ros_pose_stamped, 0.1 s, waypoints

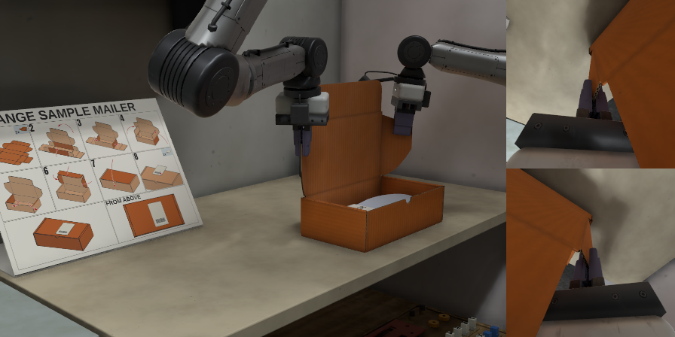R 314 -187 989, 7 10 -99, 82 -57 0, 2. L 242 137 988, 9 -9 -99, -69 -73 0, 2. Base. Camera -760 857 1193, 84 -51 -20, -52 -85 -1
right_pose: {position: {x: 0.3138, y: -0.1871, z: 0.9888}, orientation: {x: -0.884, y: -0.463, z: -0.056, w: 0.029}}
right_gripper: {position: 0.0021}
left_pose: {position: {x: 0.2417, y: 0.1368, z: 0.9876}, orientation: {x: 0.928, y: -0.368, z: 0.057, w: 0.023}}
left_gripper: {position: 0.0025}
base: {forward: 0.0000, left: 0.0000, turn_left: 0.000}

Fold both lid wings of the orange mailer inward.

right_pose: {position: {x: 0.2991, y: -0.1705, z: 0.9876}, orientation: {x: -0.972, y: -0.227, z: -0.062, w: 0.014}}
right_gripper: {position: 0.0000}
left_pose: {position: {x: 0.2308, y: 0.1177, z: 0.9874}, orientation: {x: 0.991, y: -0.121, z: 0.061, w: 0.008}}
left_gripper: {position: 0.0002}
base: {forward: -0.0001, left: 0.0001, turn_left: 0.000}
